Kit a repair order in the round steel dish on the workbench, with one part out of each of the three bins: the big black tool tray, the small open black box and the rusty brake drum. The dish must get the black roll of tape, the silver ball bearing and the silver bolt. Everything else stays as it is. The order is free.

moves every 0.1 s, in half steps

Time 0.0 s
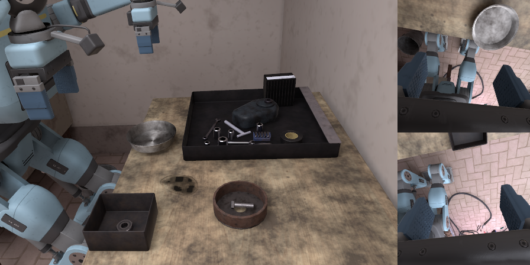C531 R433559376500600500494500400094e351536323 L459566481500600500494500400094e451533580

R500500500500500500460
R502510499 L506500508
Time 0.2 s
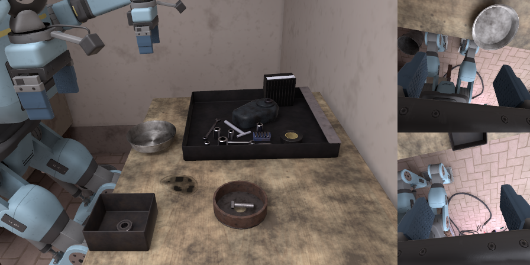C531 R433559376500600500494500400086e351536323 L459566481500600500494500400094e451533580

R504528498e503520496 L515500522
R508556498 L525500537
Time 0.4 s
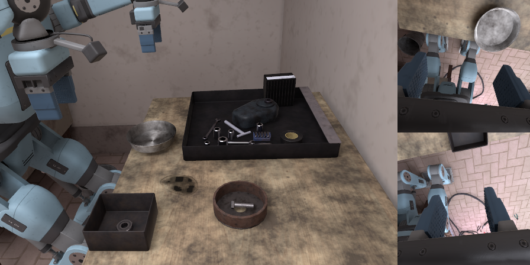C531 R433562376500600500494500400055e352538322 L461566483500600500494500400094e450533582

R513584496 L532502547
R518598496 L529502546
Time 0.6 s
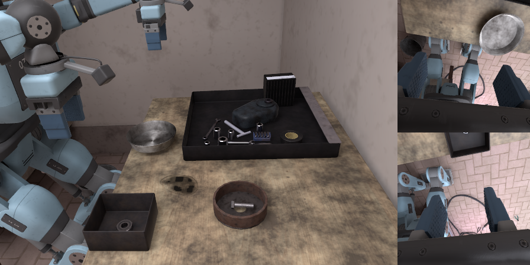C531 R435574375500600500494500400054e352541322 L465566490500600500494500400094e450534586

R518604496 L522500536
R519606493e507528497 L514498520
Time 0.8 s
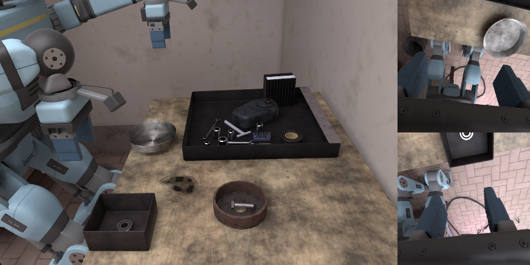C531 R437582375500600500494500400054e352544322 L467566492500600500494500400094e449535590

R521606492e515528499 L505500506
R528604489
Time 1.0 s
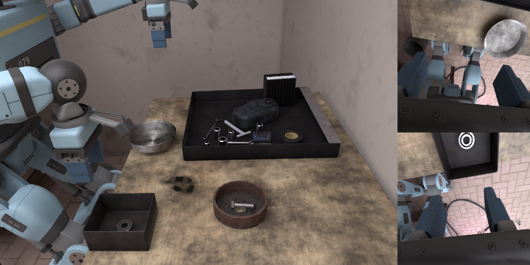C531 R440597374500600500494500400054e354547322 L467566493500600500494500400094e449535591

R538596486 L500500500
R548584485e543506506
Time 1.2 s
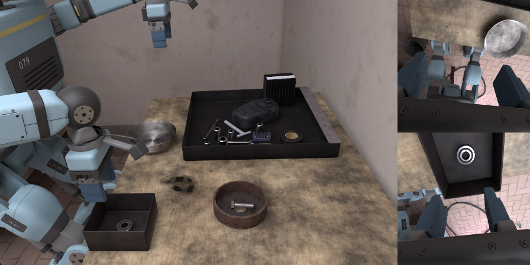C531 R443605373500600500494500400054e358547322 L467566493500600500494500400094e449535591

R560570482e554504510
R550564484e547498510
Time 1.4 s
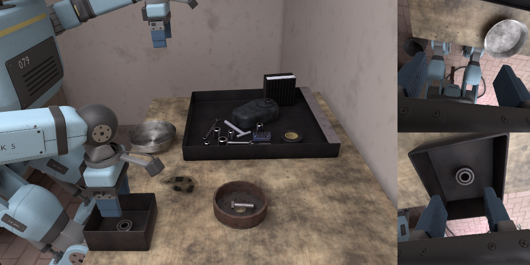C531 R451616370499600500494500400054e364548323 L467566493500600500494500400094e449535591

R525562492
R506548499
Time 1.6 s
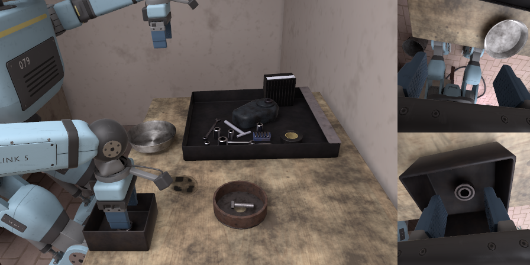C531 R452622370499600500494500400054e368548324 L468566493500600500494500400094e449535591

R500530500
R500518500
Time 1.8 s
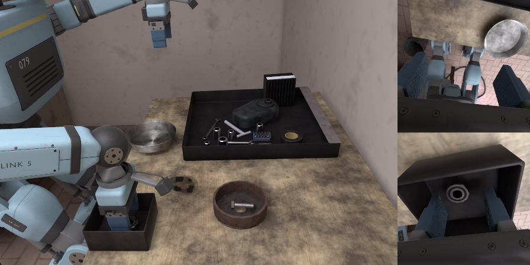C531 R452625370500600500494500400054e369549324 L467566493500600500494500400094e449535591

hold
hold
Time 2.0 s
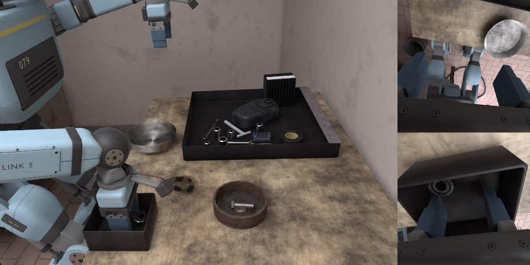C531 R453626370500600500494500400054e369549324 L468566493500600500494500400094e449535591

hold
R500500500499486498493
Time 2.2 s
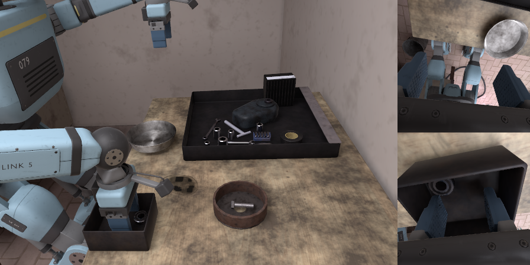C531 R453625370500600500496500400054e369549324 L467566493500600500494500400094e449535591

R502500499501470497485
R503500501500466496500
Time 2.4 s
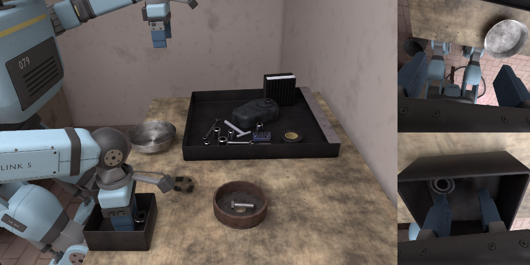C531 R453626370501600500509500400039e368549324 L467566493500600500494500400094e449535591

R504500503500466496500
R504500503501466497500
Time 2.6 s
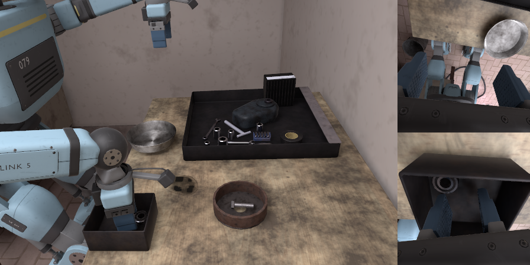C531 R453626370503600500518500402039e368550324 L467566493500600500494500400094e449535591

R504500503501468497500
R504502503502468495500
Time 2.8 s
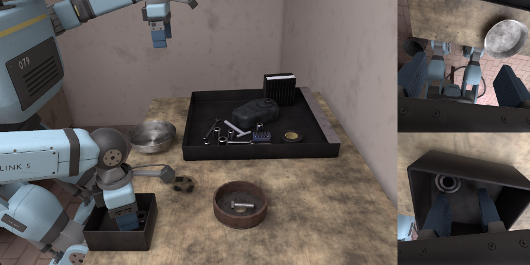C531 R454626371504600502534500406039e368550324 L468566493500600500494500400094e449535591

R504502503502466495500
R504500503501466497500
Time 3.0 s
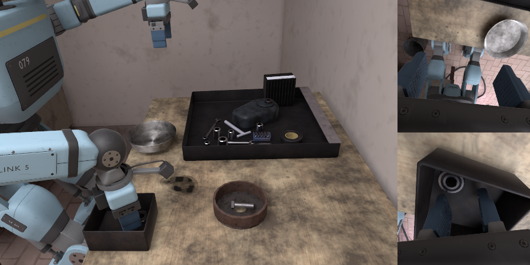C531 R454626371506600503546500411039e367551324 L467566493500600500494500400094e449535591

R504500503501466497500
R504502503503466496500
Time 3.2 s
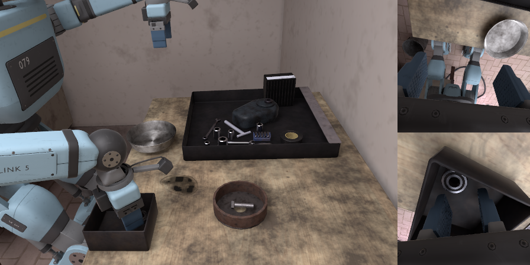C531 R454626371506600504557500418039e367551324 L468566493500600500494500400094e449535591

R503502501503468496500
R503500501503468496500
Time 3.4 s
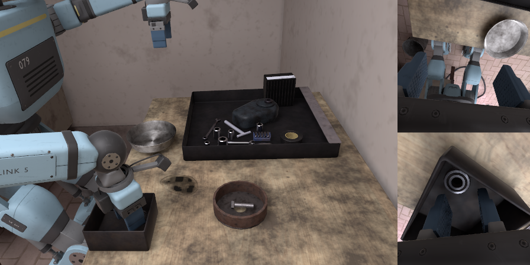C531 R455626371507600506567500426039e367551324 L467566493500600500494500400094e449535591

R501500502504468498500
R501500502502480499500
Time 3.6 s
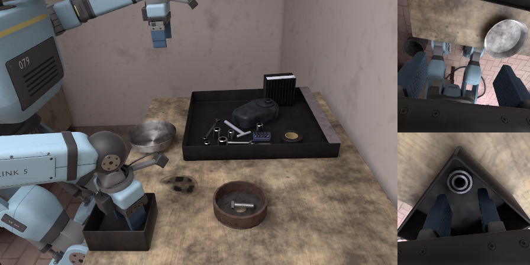C531 R455626372507599508575500434039e366552323 L467566493500600500494500400094e449535591

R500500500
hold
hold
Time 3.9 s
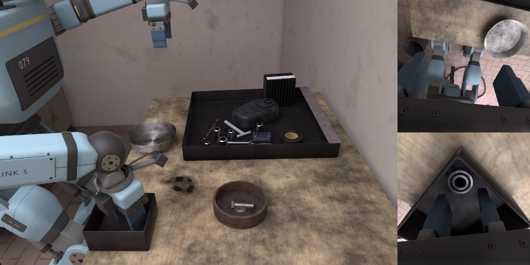C531 R455626372507599508576500435039e366552323 L467566493500600500494500400094e449535591

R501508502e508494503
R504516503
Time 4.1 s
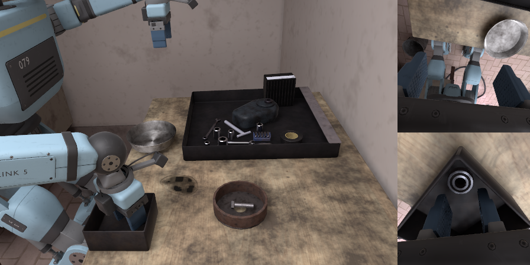C531 R455626372507599508576500435039e367551324 L467566493500600500494500400094e449535591

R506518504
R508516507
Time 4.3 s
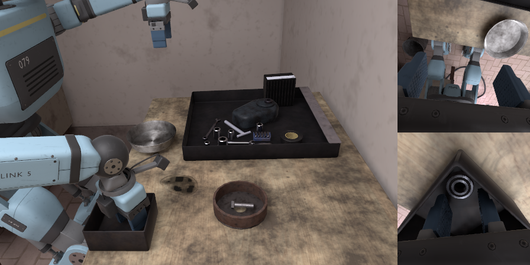C531 R455629372507599508576500435039e368551324 L467566493500600500494500400094e449535591

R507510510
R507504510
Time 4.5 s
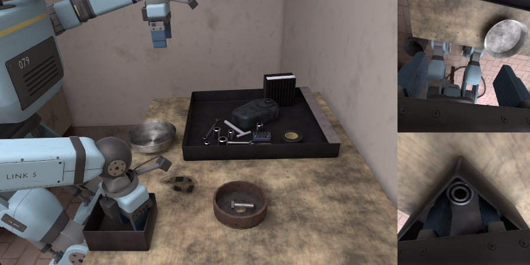C531 R456630373507599508576500435039e370551324 L468566493500600500494500400094e449535591

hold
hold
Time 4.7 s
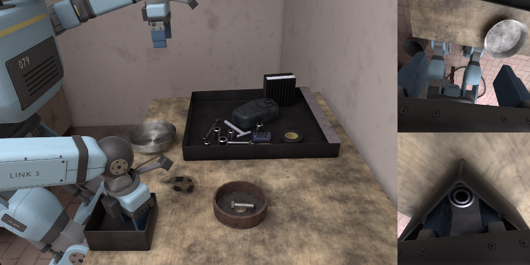C531 R457630374507599508576500435039e371551325 L467566493500600500494500400094e449535591

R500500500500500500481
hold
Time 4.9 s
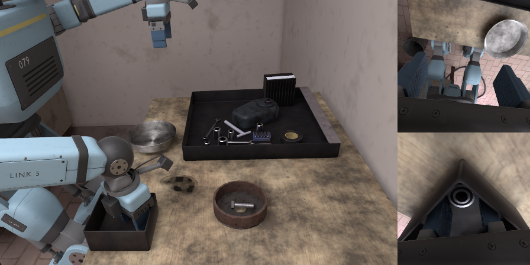C531 R457630374507599508576500435034e371551325 L467566493500600500494500400094e449535591

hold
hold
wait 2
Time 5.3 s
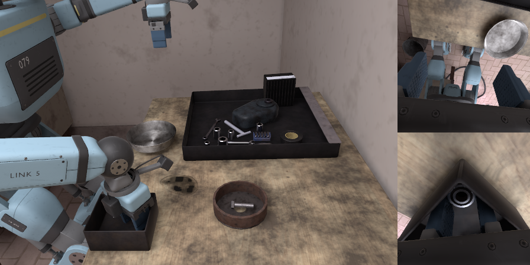C531 R457630374507599508576500435034e371551325 L467566493500600500494500400094e449535591

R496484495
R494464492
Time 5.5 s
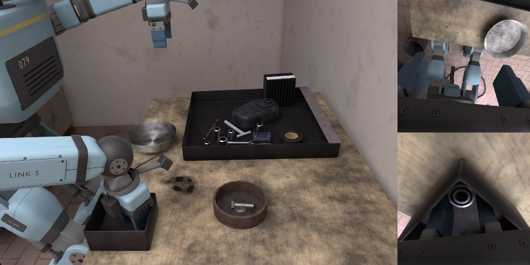C531 R456629373507599508576500435034e370551324 L468566493500600500494500400094e449535591

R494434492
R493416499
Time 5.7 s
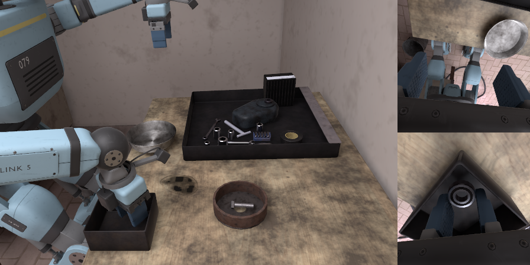C531 R456622372507599508576500435034e367550324 L468566493500600500494500400094e449535591

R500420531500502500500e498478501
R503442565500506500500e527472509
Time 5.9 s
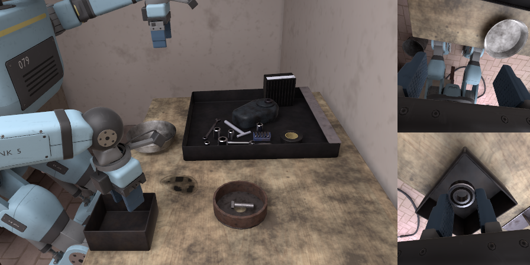C531 R455615373507599508575500434034e366548324 L467566493500600500494500400094e449535591

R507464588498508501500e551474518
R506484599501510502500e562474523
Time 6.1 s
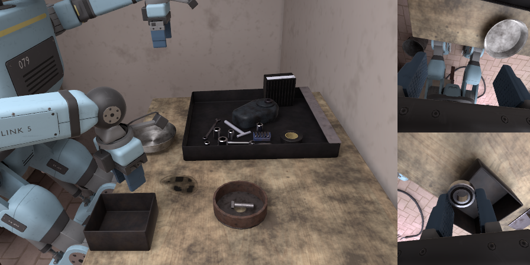C531 R456609385507599507573499432034e371545325 L467566493500600500494500400094e449535591

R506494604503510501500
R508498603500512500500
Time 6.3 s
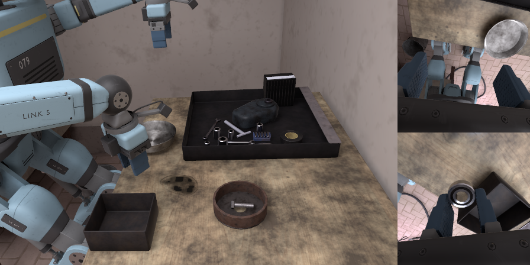C531 R457608396507599507570500429034e379543328 L467566493500600500494500400094e449535590

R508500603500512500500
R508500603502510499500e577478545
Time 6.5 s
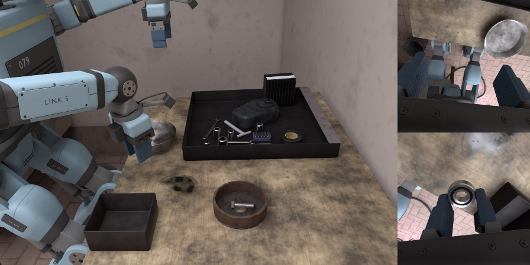C531 R458608408508600506567500425034e388541333 L467566493500600500494500400094e449535590

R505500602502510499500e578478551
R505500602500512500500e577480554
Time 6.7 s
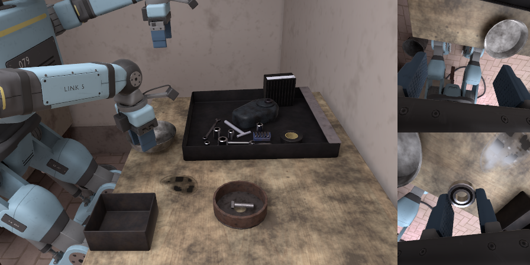C531 R458608419508599506564500423034e397538338 L468566493500600500494500400094e449535591

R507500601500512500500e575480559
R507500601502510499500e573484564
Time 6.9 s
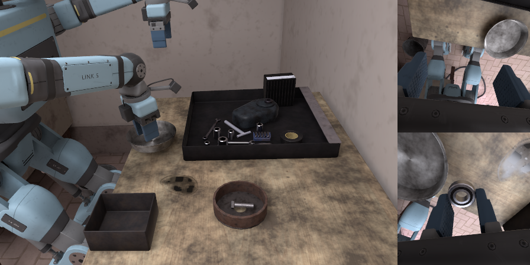C531 R459608431508600506560500420034e405536345 L467566493500600500494500400094e449535591

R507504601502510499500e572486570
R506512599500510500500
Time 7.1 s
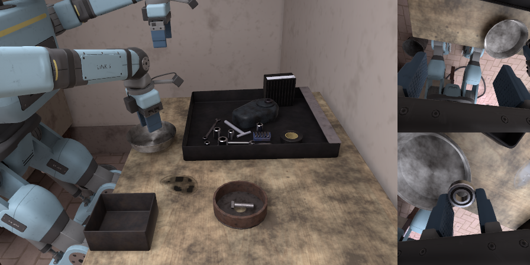C531 R459608439508599506557500418034e414534353 L468566493500600500494500400094e449535591

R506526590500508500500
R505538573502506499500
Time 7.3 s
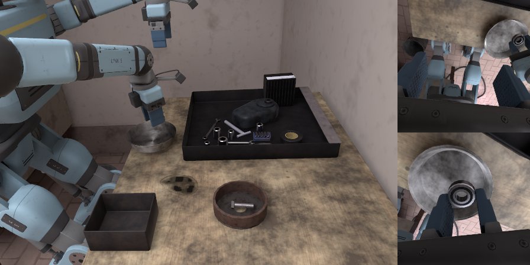C531 R460611452509600505554500416034e421535361 L467566493500600500494500400094e449535590

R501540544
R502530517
